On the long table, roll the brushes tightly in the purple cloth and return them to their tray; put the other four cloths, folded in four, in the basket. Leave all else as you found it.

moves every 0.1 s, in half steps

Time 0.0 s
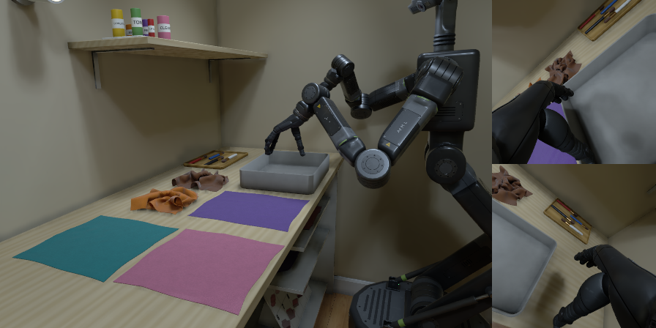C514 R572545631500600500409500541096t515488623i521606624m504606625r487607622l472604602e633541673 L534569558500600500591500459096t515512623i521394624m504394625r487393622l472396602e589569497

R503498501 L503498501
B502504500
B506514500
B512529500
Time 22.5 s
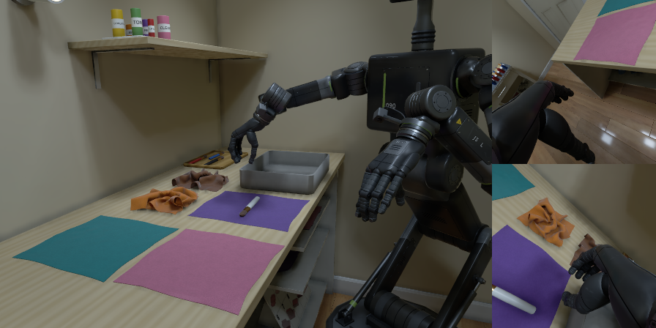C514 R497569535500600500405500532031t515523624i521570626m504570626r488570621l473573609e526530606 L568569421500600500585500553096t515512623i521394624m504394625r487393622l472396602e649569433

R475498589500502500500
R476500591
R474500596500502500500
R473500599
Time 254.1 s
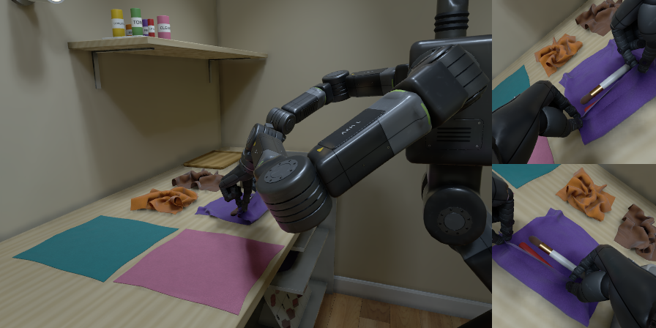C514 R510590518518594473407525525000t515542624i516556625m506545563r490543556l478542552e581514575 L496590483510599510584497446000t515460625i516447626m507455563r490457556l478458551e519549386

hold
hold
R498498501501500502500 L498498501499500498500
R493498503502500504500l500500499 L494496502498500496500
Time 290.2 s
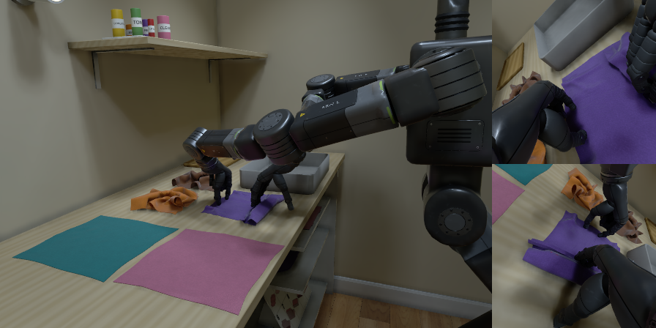C514 R517594495505599491414509551096t515488623i521606624m504607625r488607622l472604602e564518557 L480598521500600499461499408025t515481624i515426626m507456574r490460566l479461559e519537446

Rm500495501
hold
hold
hold
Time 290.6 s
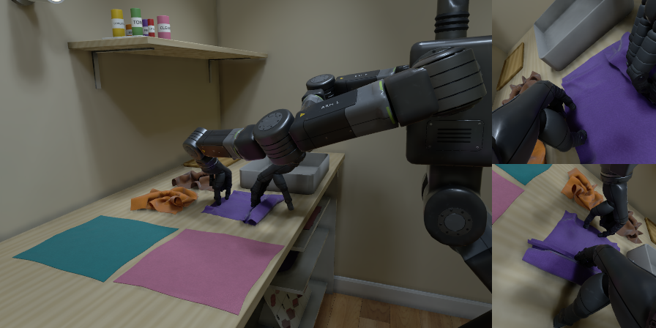C514 R517595495505599491414509551096t515488623i521606624m504606625r488607622l472604602e564518557 L480598521500600499461499408025t515481624i515426625m507456574r490460566l479461559e519537446

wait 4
Li499494500
Li500494500
Rm499496501
hold
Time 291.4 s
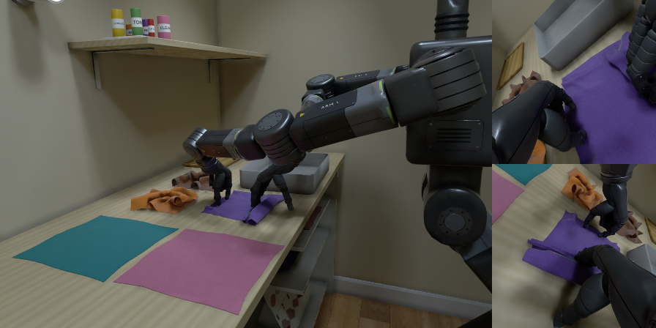C514 R517595495505599491415509551096t515488623i521606624m504606625r488607622l472604602e564518557 L480598521500600499461499408025t515481624i515425625m507456574r490460566l479461559e519537446

Li499495501
hold
hold
Li499495501
hold
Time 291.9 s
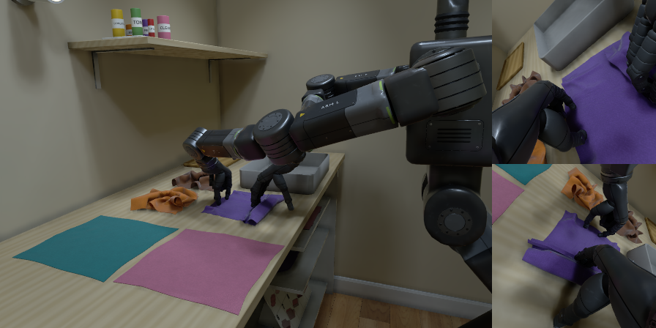C514 R517595495505599491415509551096t515488623i521606624m504606625r488607622l472604602e564518557 L480598521500600499461499408025t515481624i515426625m507456574r490460566l479461559e519537446

R500490504 L502500499
R491468510 L503494497
R485446520497498499500 L501488493
R483436527500492500500m500502500e516454526 L500482489i500499500
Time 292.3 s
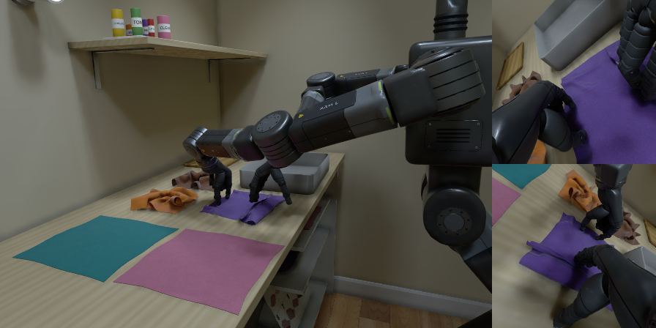C514 R516591497506599490415510551096t515488623i521606624m503603626r488607622l472604602e565515559 L480598521500600499461499408027t515481624i514421626m507456574r490460566l479461559e518537444

R486446532501486502500m501503499e522458532 L500476485i500504499
R486462534502478504500m501503499e529468536 L500476485
R486480539502472504500e531480537 L498478481i500504500
R486490539502468504500m500501500 L497478484
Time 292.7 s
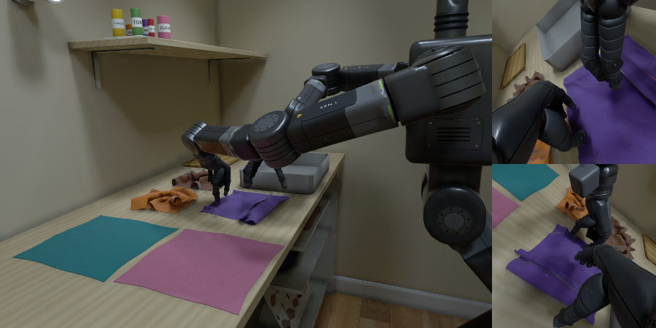C514 R512581504506600492408508538096t515488623i521606624m504606625r488607622l472604602e570508565 L479593518499600499461498408026t515481624i514425625m507456574r490460566l479461559e516537439

R486494539502466504500 L496478480500498500500e485494471
R487492540502464506500 L495476478
R487492540504464505500 L493480475500496500500
R487494540504466505500 L493484473500496500500
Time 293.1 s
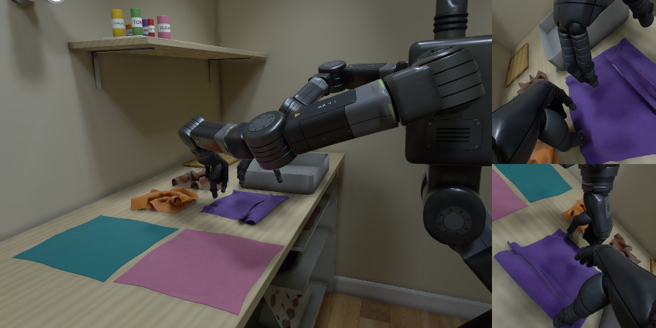C514 R510580512505600494402506517096t515488623i521606624m504606625r488607622l472604602e577506572 L478590515499600498463498407025t515481624i515426626m507456574r490460566l479461559e513536433

R486494539502466506500 L493486473500494500500
R488496538502466504500 L493488473500494500500
R488494538502468504500e522482515 L491490474500494500500
R491494534502470504500e518482512 L491492475500494500500
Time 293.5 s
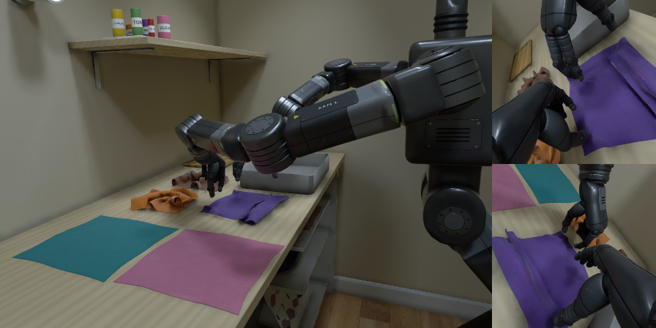C514 R507580520503600497400503493096t515488623i521606624m504606625r488607622l472604602e583504577 L476587510499600499466498406025t515481624i515426626m507456574r490460566l479461559e512537427

R491494530502472504500 L492494477
R493496529503474503500 L493496479500496500500
R490494528502474504500 L491492480500494500500
R491496526502476504500 L494494481
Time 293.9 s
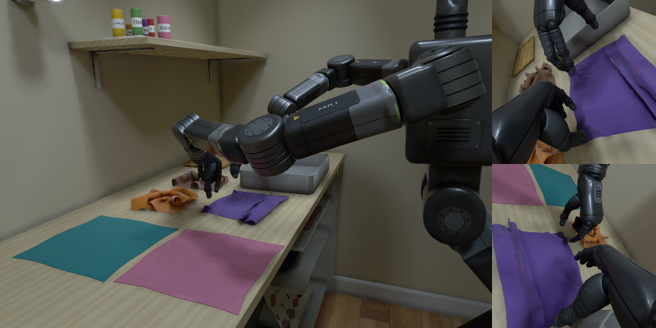C514 R504579527501600499404501472096t515488623i521606624m504606625r488607622l472604602e586501579 L474586505499600498470498405025t515481624i515426626m507456574r490460566l479461559e511537423

R493496518502484504500 L495496485500496500500
R499496507
hold
hold
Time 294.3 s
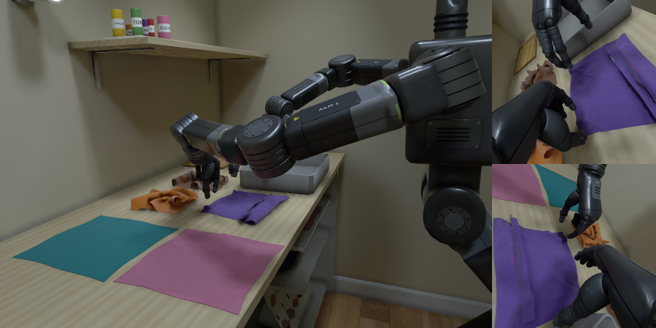C514 R503579530500600500406500465096t515488623i521606624m504606625r488607622l472604602e587501579 L473586503499600498472498404025t515481624i515426626m507456574r490460566l479461559e511537421

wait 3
Rm500499500
Ri498500500m500485500r500491501l500499501
Ri496500500m500459488r500464496l502481507
Ri495500500m501445465r502438471l505449500
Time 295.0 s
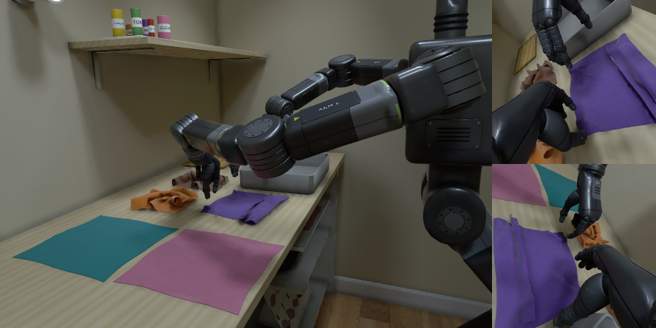C514 R503579530500600500406500465093t515488623i519606624m504586624r488592623l472599605e587501579 L473586503499600498472498404025t515481624i515426626m507456574r490460566l479461559e511537421

Rm502457453r502448451l507438473
Rm502480464r503474451l505459454
Rm501495483r501495476l502487463
Rm500499495r500499495l500500482
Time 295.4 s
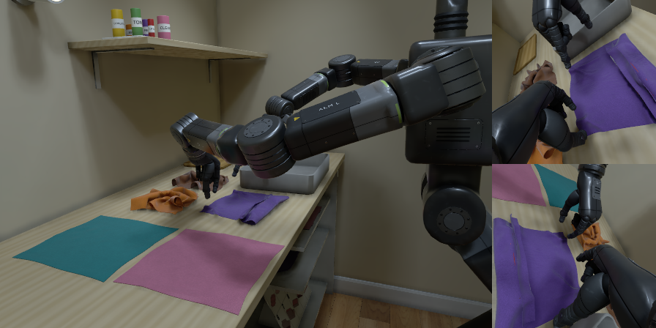C514 R503579530500600500406500465072t515488623i516606624m506543576r490540569l478538566e587501579 L473586503499600498472498404025t515481624i515426626m507456574r490460566l479461559e511537421

Rm500500498r500500498
R500498500500496500500t500510501i499495501r500501496l501500496 Li500503499
R497500503500492500500t500516502i499489502 L500500500500502500500t500495499i501508498m500500499
R493502505500488500500t500515501i500489501 L498502501t500498500i500502500m499500500
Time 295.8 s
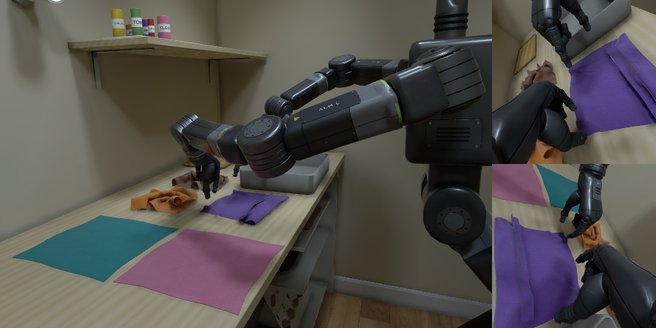C514 R503579530500600500407500463059t515497624i515600625m506543574r490540566l479539560e587501579 L473586503499600498471498404022t515480624i515429625m507457574r490460566l479461559e511537421

R492502508500486500500t500512500i500488500 L497502503500504500500t500497500i500502500
R492502508500486500500t500510500i500489500 L497502503t501492499i501507499m500500498r500500498l500500499
R492502508500486500500t500512500i500488500 L497502503500504500500t500499500i500499500m500500501r500500501l500500501
R491502508502484499500t500512500i500488500 L496504502m500500501r500500501l500500501
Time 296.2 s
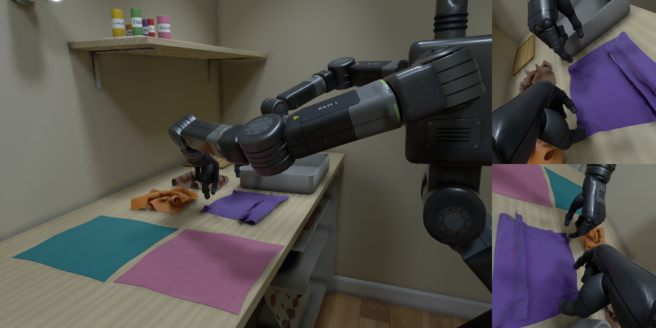C514 R501580532500600500411500454037t515512625i515584625m506543574r490540566l479539559e586504579 L472587504500600498469498405014t516474624i516433625m506457573r490460565l479461559e511537424

R491502508500484500500t500510500i500488500e489514494 L497504503502504499500t499504501
R491504508500484500500t500500499i500497500 L496504502502504499500
R489502509501482502500t501510498i501488498m500500498r500500498l500500499 L496504502500504500500t500501500
R489502509501480502500t500502500i500496500m500501500r500499500l500500501 L497504503499504503500
